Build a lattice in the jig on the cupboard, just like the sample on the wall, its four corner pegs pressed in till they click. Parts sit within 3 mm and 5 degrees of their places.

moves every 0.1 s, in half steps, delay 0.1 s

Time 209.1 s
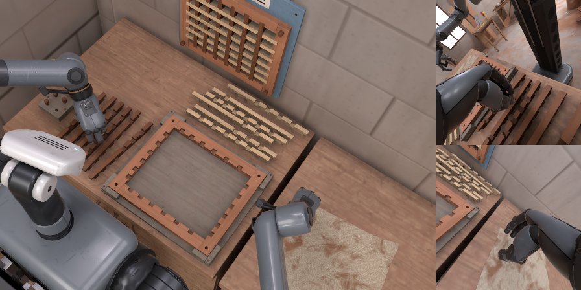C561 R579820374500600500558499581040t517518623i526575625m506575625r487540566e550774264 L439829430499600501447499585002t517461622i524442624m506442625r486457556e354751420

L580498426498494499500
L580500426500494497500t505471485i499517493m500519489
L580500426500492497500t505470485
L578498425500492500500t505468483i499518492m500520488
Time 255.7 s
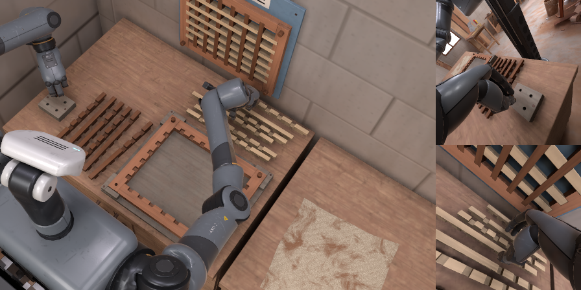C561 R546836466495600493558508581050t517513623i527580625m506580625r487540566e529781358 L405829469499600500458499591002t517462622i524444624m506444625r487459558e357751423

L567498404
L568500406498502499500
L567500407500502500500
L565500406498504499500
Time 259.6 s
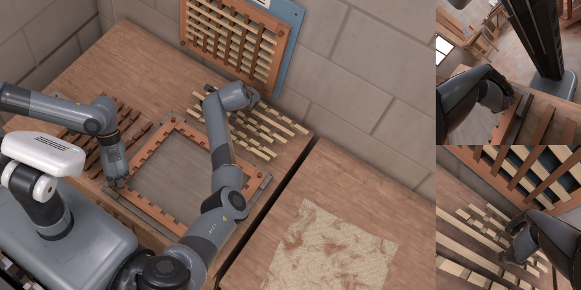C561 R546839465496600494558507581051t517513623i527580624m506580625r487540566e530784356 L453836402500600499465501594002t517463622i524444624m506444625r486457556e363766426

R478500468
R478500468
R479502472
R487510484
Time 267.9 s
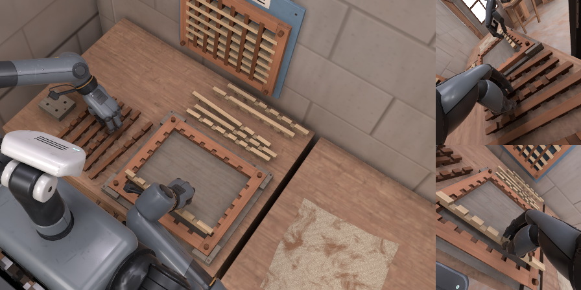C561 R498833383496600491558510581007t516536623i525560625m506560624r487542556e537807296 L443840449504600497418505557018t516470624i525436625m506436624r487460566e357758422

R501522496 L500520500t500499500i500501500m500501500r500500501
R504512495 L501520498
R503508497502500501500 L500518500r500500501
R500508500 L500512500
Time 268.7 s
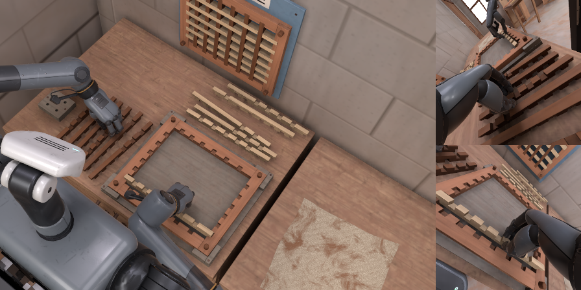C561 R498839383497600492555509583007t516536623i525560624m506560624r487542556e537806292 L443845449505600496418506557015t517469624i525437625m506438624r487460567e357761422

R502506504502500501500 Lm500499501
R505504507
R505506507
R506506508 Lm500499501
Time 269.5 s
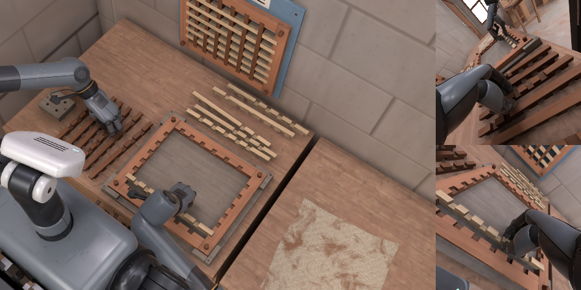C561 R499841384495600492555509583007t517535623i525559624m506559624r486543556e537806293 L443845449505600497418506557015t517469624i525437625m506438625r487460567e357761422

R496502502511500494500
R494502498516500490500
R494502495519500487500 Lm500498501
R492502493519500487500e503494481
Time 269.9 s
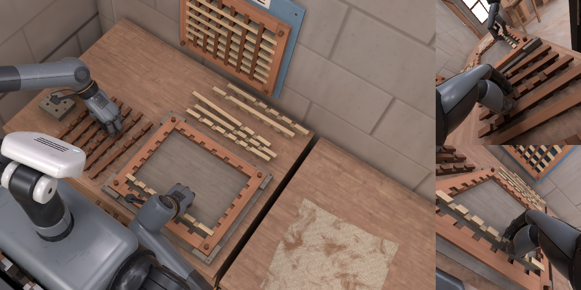C561 R499841384501600501556498583007t517535623i525559624m506559624r486543556e537806289 L443845449505600496418506557015t517469624i525437625m506438625r487460567e357761422

R495502496510500495500
R498502499499498502500
hold
R499500502499500502500
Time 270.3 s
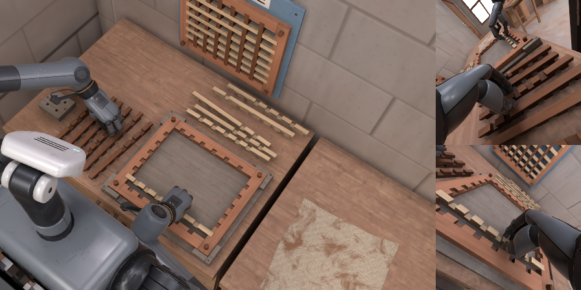C561 R498841383505600506555492583007t517535623i525559624m506559624r486543556e537805288 L443845449505600496418506557015t517469624i525437625m506438625r487460567e357761422

hold
Lm500499500
Rt505529487i499485494m500487493 Lt500496500i500503500m500503500
R499502502497500500500t501510497i500495498m500495498 Lt500494500i499505500m500505500
R500504503t500499500i500501500m500501500 L500506500i499506500m500505500
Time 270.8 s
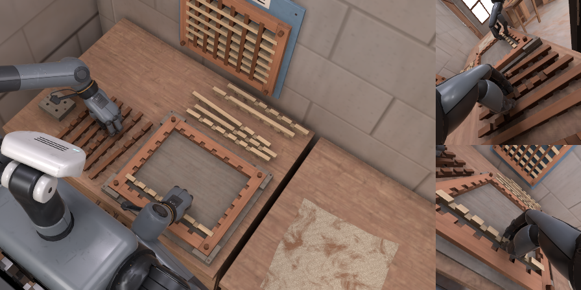C561 R498841383504600506555493583008t517535623i525560624m506559624r486543556e537805288 L443845449505600496418506557013t516468624i525438625m506439625r487460567e357761422

R500504503497500500500t500499500i500501500m500501500 Lt501497499i500501499m500501499
R500506500t500498500i500501500m500501500 L499508502t502483494i499507497m500506497r500500498
Rt500497500i500502500m500502500 Lt504469486i499514494m500513493r500500497
R498504499t500495500i500503500m500503500 L499504502t506461480i498519492m500518491r500500497
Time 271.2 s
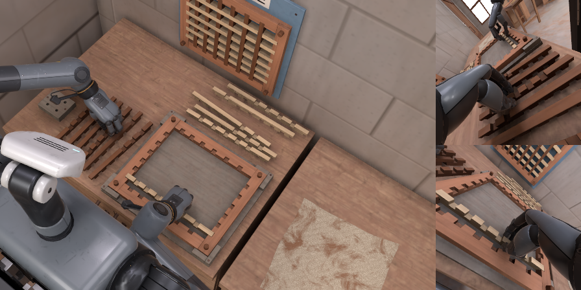C561 R498842383504600504555494583011t516534623i525562624m506562625r486543556e537805289 L443845449505600496418506557009t517466624i525440625m506440624r487460566e357761422

R498502499m500503499 L500492500i498520492r500500497
R500496500t501494501i500501500m500501500 L500476500m500518491r500500497
R502480501t501493501i500498500m500499500 L500446500i498520491r500500497
R505464507 L504426495r500500497e492448501
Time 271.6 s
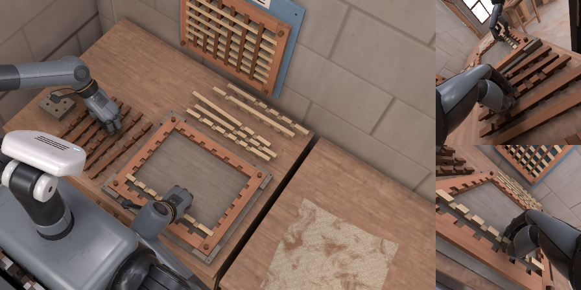C561 R499841384504600504555495583016t517532623i525564624m506564624r486543556e537805289 L443842449505600496418506557008t516464623i525440625m506440624r487460562e356758422

R524460534497500500500 L531430482503500503500
R543468563495500503500t499500500i500501500r500499505e515494556 L561450469505500507500r500499497
R557482584492500506500t500502500i500501500m500501500e518492565 L588476459505500507500
R563494592492500506500r500499505e515490568 L599492456506500508500
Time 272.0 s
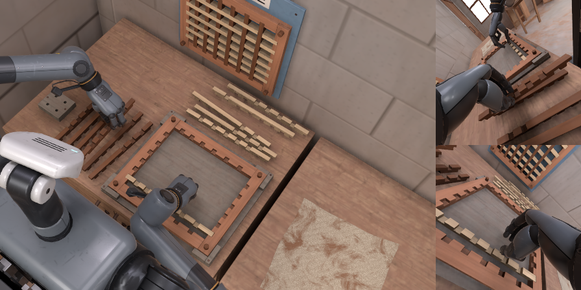C561 R504834393502600501555498583019t517527624i525563624m506563624r487542559e540804299 L451829445501600499418502557007t516464623i525440625m506441624r487459559e359755425

R562500593493500505500t500502500r500499505e512488569 L601498450506500508500r500499498
R561498592493502505500r500499505e509484569 L600498449508500507500
R562498590493502505500i500501500r500499504e507480572 L598500447508500507500
R562500593493500505500e504478572 L593508453508500507500
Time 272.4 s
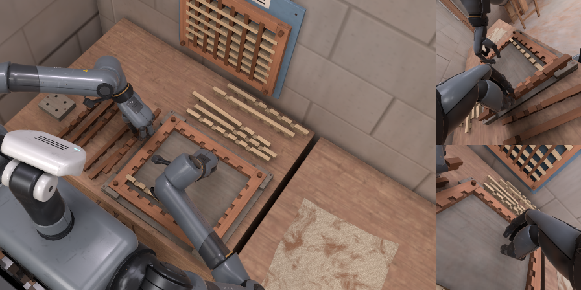C561 R518833412498600495556506583018t517529624i525563624m506564624r487541565e542801315 L473828434495600504418494557007t516464623i525440625m506441624r487458557e374766432

R562502593493500505500e503474574 L564522468506500505500
R562502593493502505500 L533532483
R559502591493502505500 L511524494
R556504585496500505500 L500510497
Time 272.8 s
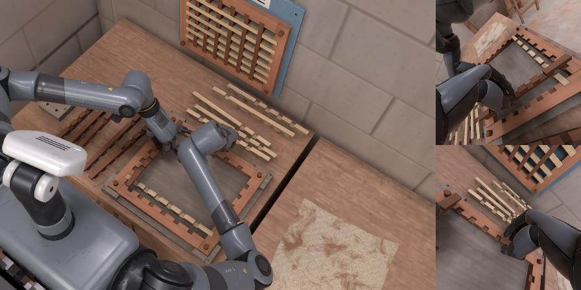C561 R531833432493599488556514582018t517530624i525564624m506564624r487541566e542795332 L485833429492599507418489556007t516464623i525440625m506441624r487458556e383772434

R541514562497500503500
R525524535
R512520513
R506508502
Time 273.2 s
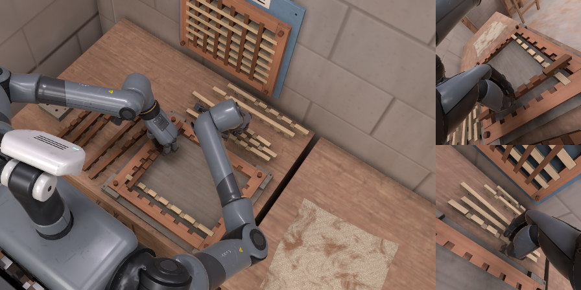C561 R538837444490598485556518581018t517530624i525564624m506564624r487541566e539791340 L485834429492599507418489556007t516464623i525440625m506441624r487458556e383772433

hold
hold
R500508500 L499510502501502498500
R500516500 L497520503501504498500
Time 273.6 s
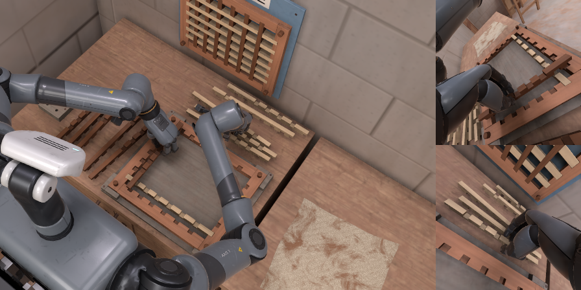C561 R539837444491599486556516581018t517530624i525564624m506564624r487541566e539791340 L485834429492599508418490556007t516464623i525440625m506441624r487458556e383772433

R500520500 L500518503
R498520499 L502510504500502500500
R498514499 L502508501
R498508499 L500508500
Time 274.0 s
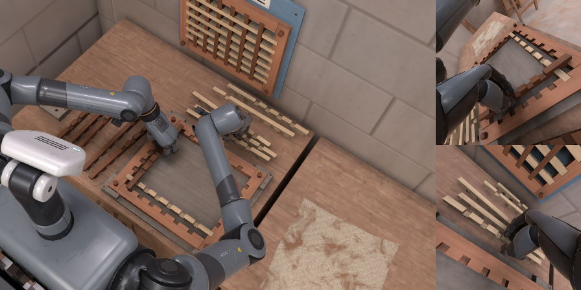C561 R539841444491599487556516581018t517530624i525564624m506564624r487541566e538792339 L485837429493599508419490558007t516464623i525440625m506441624r487458556e383774433

R497508495 L498508499
R494508489 L498508499
R492508488 L498510499499500502500
R492508488i500501501 L500510500497500503500
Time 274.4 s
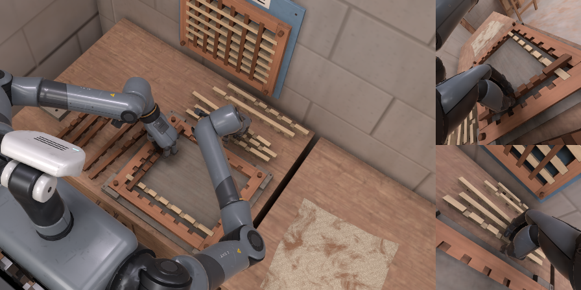C561 R538841443491599487556516581018t517530624i525564624m506564624r487541566e539793338 L485839429493599508419490558007t516464623i525440624m506441624r487458556e383774433

R495504490 L504506498
R498500493 L505504497
R500494497 L508504497
R499490502500500500500 L508504497
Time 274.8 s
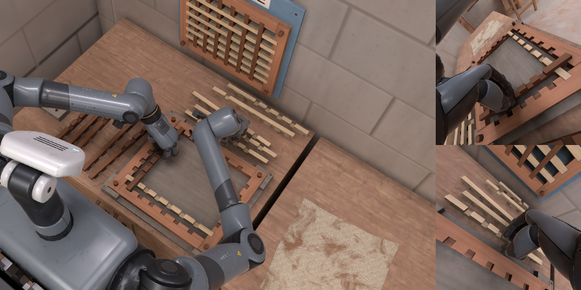C561 R537841441491599487556516581018t517530624i525564625m506564624r487541566e539794337 L485840428492599507419489558007t516464623i525441624m506441624r487458556e385775433

R486490517509502492500e499498504 L508506497500498500500
R473496532519504484500 L508504497
R465498538524502484500 L502500494500500497500
R464500535524502484500 L501502493497502495500
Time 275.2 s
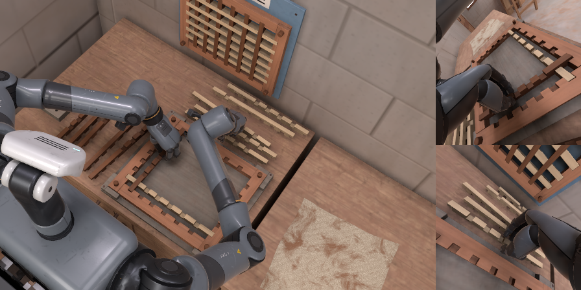C561 R533839446498600496558505581018t517530624i525565625m506564624r487541566e537794339 L486841428492599507419489558007t516465623i525441624m506441624r487458556e385776433

R480502520515502489500 L497502497492500491500
R492500506505500497500 L496500502487500484500
L493500505486500480500
L492500506487500481500
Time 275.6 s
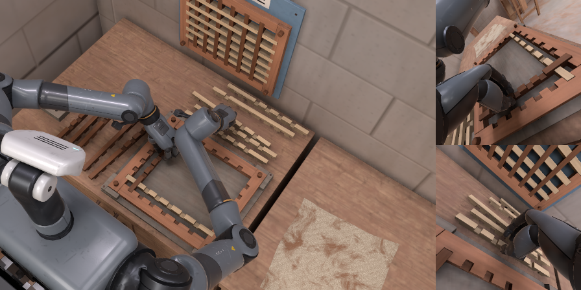C561 R530839451504600504558494581018t517530624i525565625m506564624r487541566e535796340 L486841428501600500419500558007t516465623i525441624m506441624r487458556e381777431

L496502505494500492500
L500502503500500503500
hold
L502500501
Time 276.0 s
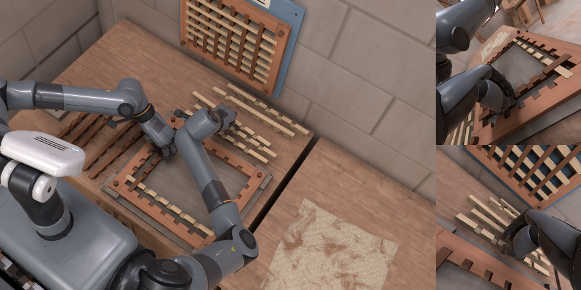C561 R530839450504600505558494581018t517530624i525565625m506564624r487541566e535796339 L485842428505600497419506558007t516465623i525441624m506441624r487458556e380777431

L500500500502500501500
hold
hold
hold
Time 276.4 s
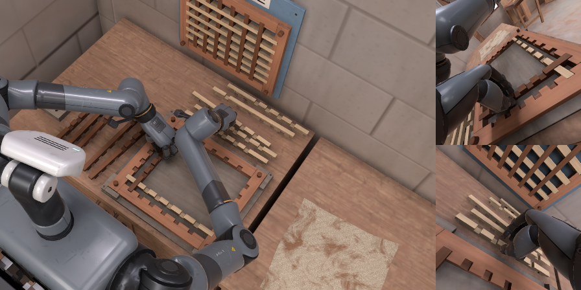C561 R530839450504600505558494581018t517530624i525565625m506564624r487541566e535796339 L486842429504600498419505558007t516465623i525441624m506441624r487458556e380777431

hold
R500508500 L500502500t503480493i499510497m500509496
R500516500 L503504500t500501500i500501500m500501500
R500520500 L503506500i500499500m500499500
R500518500 L500504500t500501500i500499500m500499500
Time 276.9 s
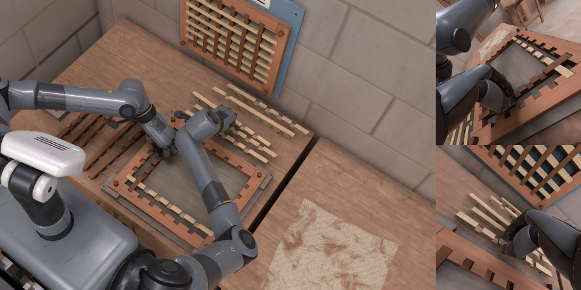C561 R530842451504600504558494581018t517530624i525565625m506564624r487541566e534796339 L486842428504600498419505558011t516467624i525440625m506440625r487458556e381777431

R500516500 Lt500501500i500498500m500498500
R500514500 L499500502t500502500i500497500m500497500
R500508500 L499498502499502502500t500503499i500496499m500496499
R500506500 L499492502
